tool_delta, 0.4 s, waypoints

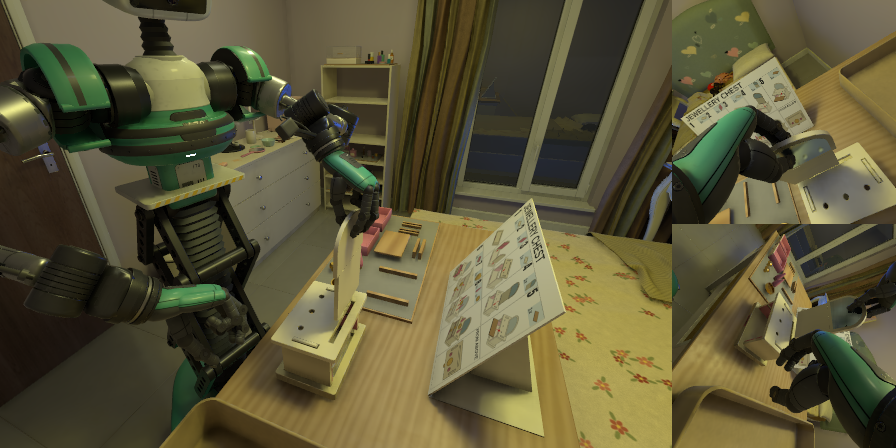R -174 391 349, 39 91 -16, 52 -7 85, 29, tips 15 25 125, 24 69 125, 6 69 125, -10 40 66, -21 39 60. L 26 279 515, -7 99 -15, -92 0 39, 3, tips 16 -36 124, 24 -54 125, 7 -54 125, -10 -43 56, -22 -42 51. Base. Camera 575, 0 46 89, 100 1 0

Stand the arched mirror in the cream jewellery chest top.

R500500500500500500501t500500500i500500500m500500500r500500500l500500500 L538500511500501500497t503479492i497510496m499509494r500500500l500500500
